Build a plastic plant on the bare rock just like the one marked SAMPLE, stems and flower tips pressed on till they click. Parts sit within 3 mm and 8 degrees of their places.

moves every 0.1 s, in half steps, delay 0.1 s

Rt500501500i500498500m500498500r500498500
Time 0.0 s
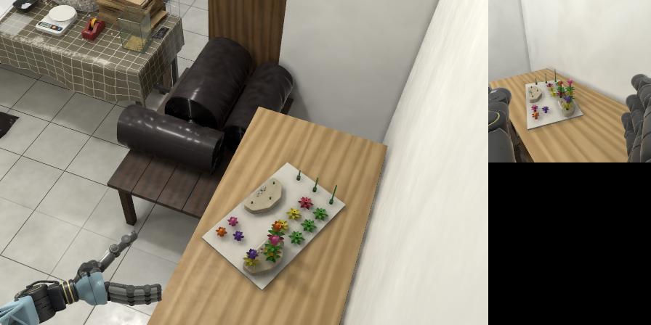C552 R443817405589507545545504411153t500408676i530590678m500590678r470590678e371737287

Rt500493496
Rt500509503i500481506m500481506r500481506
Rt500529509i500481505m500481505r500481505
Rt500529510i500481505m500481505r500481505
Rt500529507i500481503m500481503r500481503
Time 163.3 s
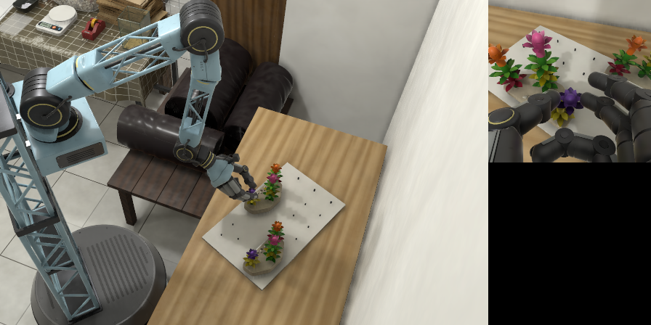C552 R518870508577560481478497403025t500476676i530532678m500524678r470475619e477714530

hold
R500500500
hold
hold
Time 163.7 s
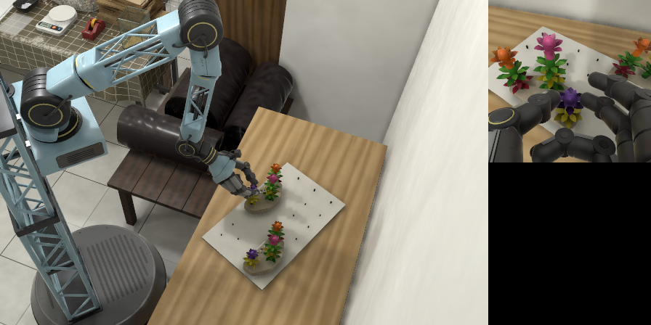C552 R519870511577560479477496403025t500476676i530532678m500524678r470475619e477713533

R500502498504500498500
R500504496506500498500
R500506496
R500508500502500500500
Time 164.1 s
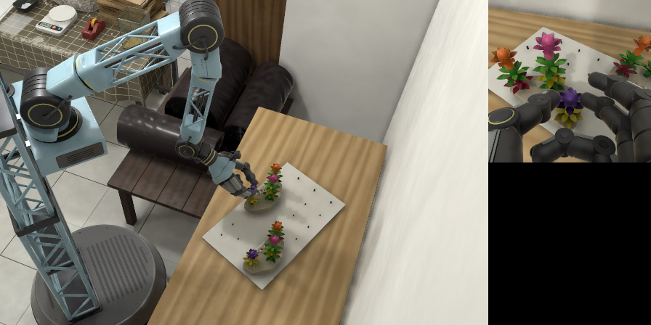C552 R519870511578560480477498403025t500476676i530532678m500524678r470475619e477714531

R498508502
R498508500
R500506498
hold
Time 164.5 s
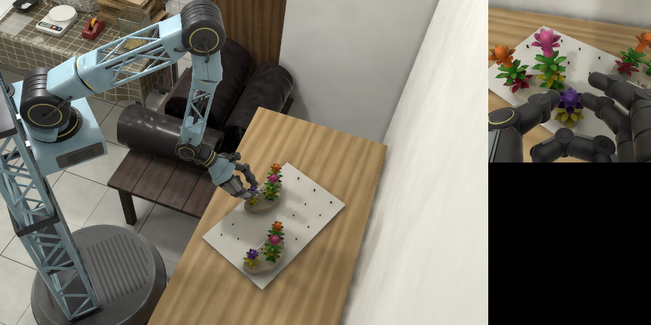C552 R519872511578560481477499403025t500476676i530532678m500524678r470475619e478716530

hold
Rt500502500m500493500
Rt500504500m500490500
Rt500505500
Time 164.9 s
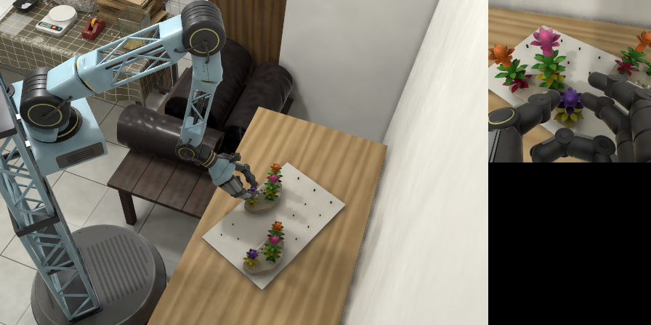C552 R519872511578560481477499403026t500476676i530532678m500524678r470475619e478716530

Rt500508499m500489499
Rt500510497m500485496
Rt500511496m500483495
hold
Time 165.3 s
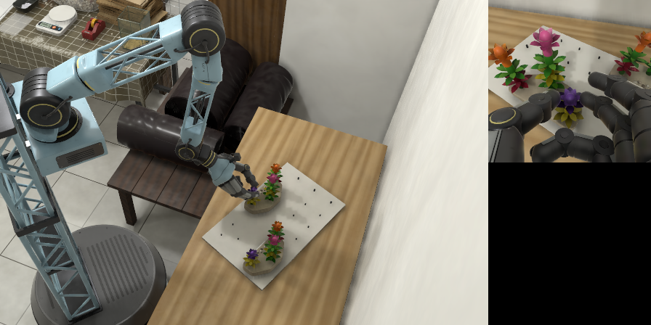C552 R519872510578560481477499403025t500476677i530532678m500524681r470475619e478716530

hold
hold
R500508500t500501499m500493497
R500512500t500502498
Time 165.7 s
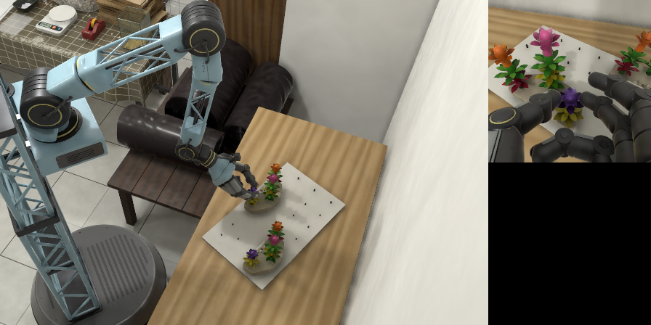C552 R519872510578560481477499403024t500477677i530532678m500524681r470475619e478716530

R500516500t500503497m500491496
R500516502t500505497m500488496e506514506
R500514502t500507498m500485495e504514508
R500512502t500508498m500483494
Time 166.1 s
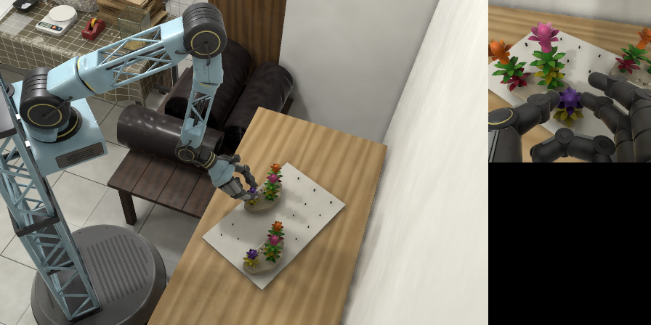C552 R519874510578560481477499403025t500475675i530532678m500523679r470475619e479718531

R500508502
hold
R500504502t500503501m500493499
R500500502t500505501m500489498
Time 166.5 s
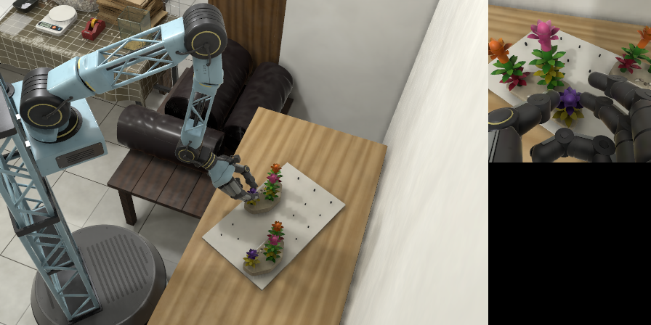C552 R519875510578560481477499403024t500475675i530532678m500523679r470475619e479719531

Rt500507501m500486497
Rt500509500m500485496
Rt500511498m500483494
Rt500512496
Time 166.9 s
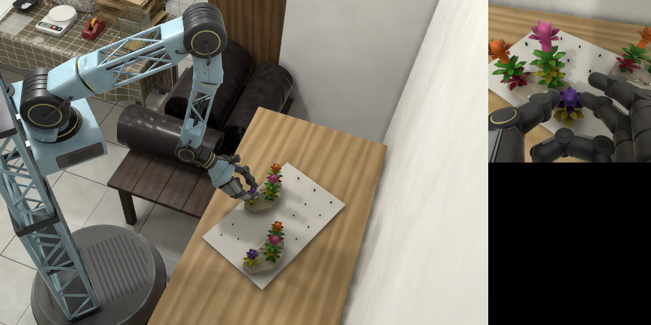C552 R519874510578560481477499403024t500476678i530532678m500523680r470475619e479718531

Rt500487500m500508500
Rt500484499m500511500
Rt500485498
Rt500487499m500510500
Rt500499499m500501499
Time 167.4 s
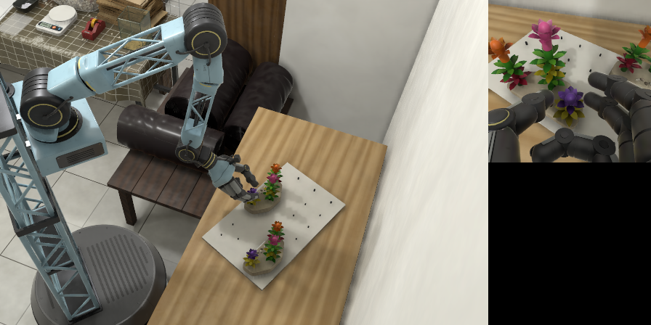C552 R519875511578560481477499403044t500464677i530532678m500532680r470475619e479719531

Rt500504500m500497499
Rt500507500
Rm500497499
hold
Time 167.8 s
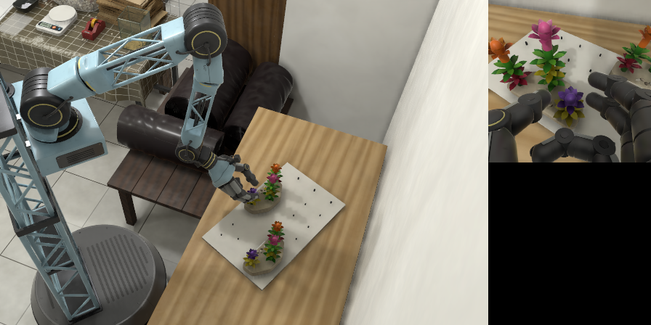C552 R519875511578560481477499403045t500464677i530532678m500532679r470475619e479719531

hold
hold
R500484500
R498468500
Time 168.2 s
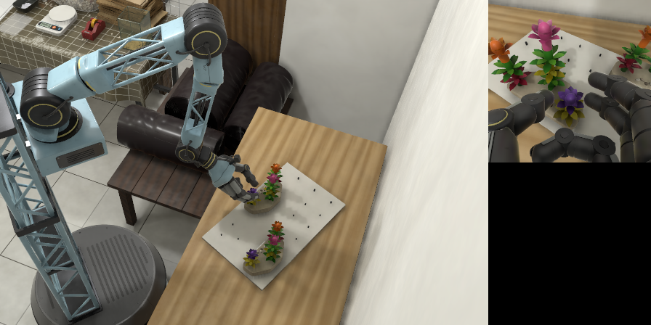C552 R519875511578560481477499403041t500467676i530532678m500530678r470475619e479719531

R490450502
R480440504500500498500
R464428508500500496500
R452428512500500494500
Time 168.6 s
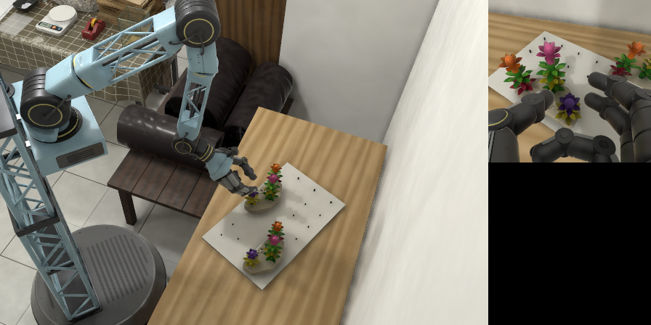C552 R517865511578560481477499403041t500467676i530532678m500530678r470475619e475709531

R452446512
R462472508e484482516
R482490504
hold
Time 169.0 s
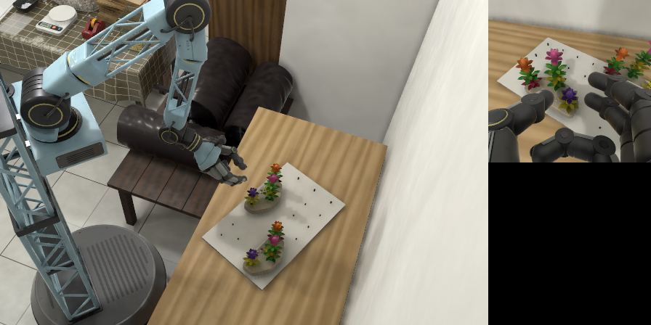C552 R507853513579558482477500403041t500467676i530532678m500530678r470475619e468699533

R498502498
hold
R500500500t500500499i500498500r500512528
Rt500497500i500502500m500504500r500555558
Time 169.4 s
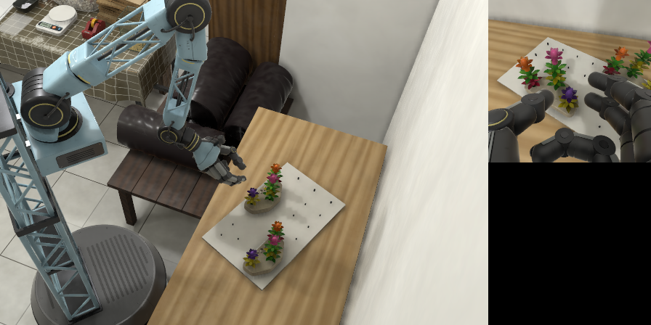C552 R507853513579558481477500403041t500467676i530532678m500530678r470475620e468699533

Rt500493500i500505500m500507500r500553552
Rt500490500i500509500m500510500r500545529
Rt500488500i500511500m500511500r500530508
Rt500488500i500512500m500512500r500521504
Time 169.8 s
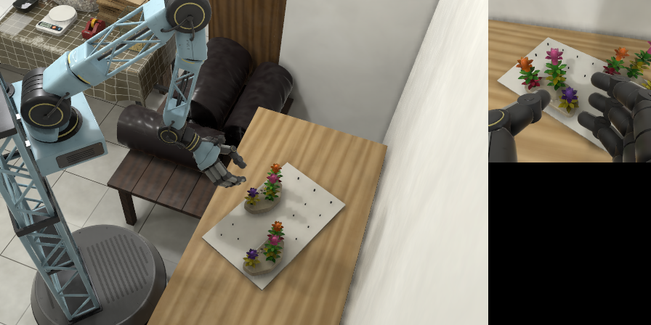C552 R507853513580558481477500403055t500460676i530538678m500538678r470526675e468699533

Rt500487500i500512500m500512500r500521503
Rt500487500i500512500m500512500r500518501
Rt500487500i500512500m500512500r500516500
Rt500487500i500512500m500512500r500514499
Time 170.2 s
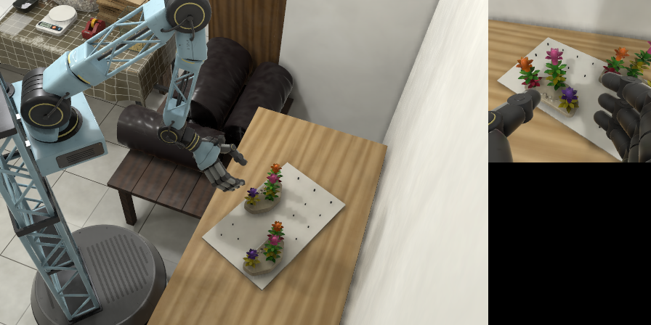C552 R507853513580558481477500403082t500446676i530552678m500552678r470550679e468699533

Rt500487499i500512499m500512499r500513499
Rt500487499i500512499m500512499r500512499
Ri500512500m500512500r500512500
Rt500488500i500511500m500511500r500512500
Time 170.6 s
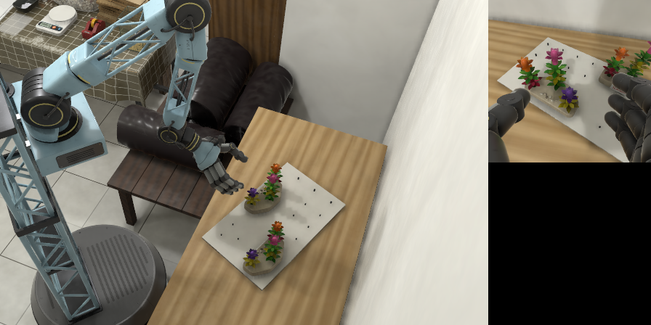C552 R507853513580558481477500403111t500432676i530566678m500566678r470566678e468699533

Rt500487500i500512500m500512500r500512500
Rt500486500i500512500m500512500r500512500
Rt500486500i500510500m500507501r500510500
Rt500488500i500507501m500511500r500507501
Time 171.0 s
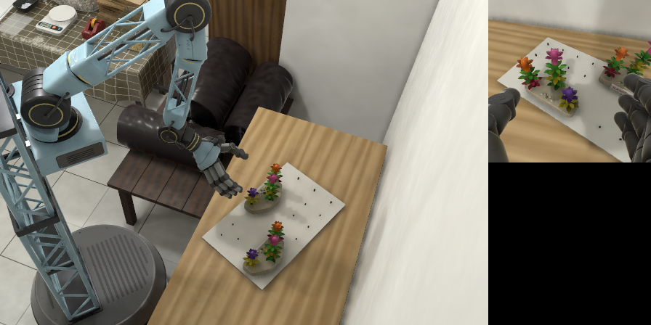C552 R507853513580558481477500403136t500420676i530579678m500579678r470579678e468699533

Rt500494501
Ri500504500r500505500
Rt500500501i500504499m500502500
Rt500498499
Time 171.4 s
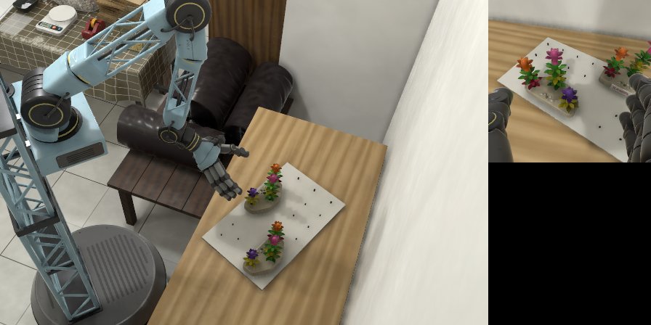C552 R507853513580558481477500403153t500410677i530587679m500590678r470588679e468699533

hold
Rt500498499
Ri500501500
hold
hold
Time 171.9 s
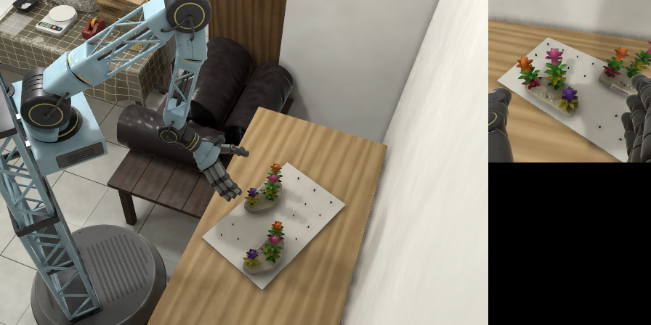C552 R507853513580558481477500403153t500408676i530590678m500591678r470590678e468699533

hold
hold
hold
hold
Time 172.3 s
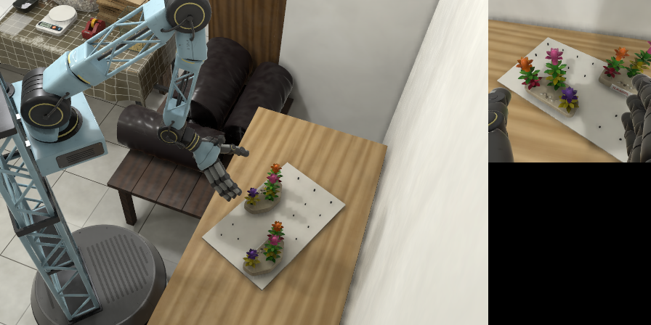C552 R507853513580558481477500403153t500407676i530591678m500591678r470590678e468699533

done
